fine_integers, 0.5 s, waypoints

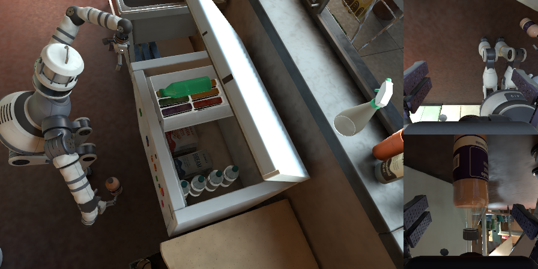R 170 -324 212, 47 67 -58, -82 57 1, 120. L 410 220 769, -33 0 -94, 0 -100 0, 120. Camera 375 -774 1940, 27 35 -90, 93 -32 15
16989,-32415,21174,-10301,19885,5423,12000,41000,22008,76920,-30960,-11,5320,12000

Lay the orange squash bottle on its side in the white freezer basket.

17187,-32434,20374,-10312,19813,5362,12000,40867,22031,76264,-30955,-26,5246,12000
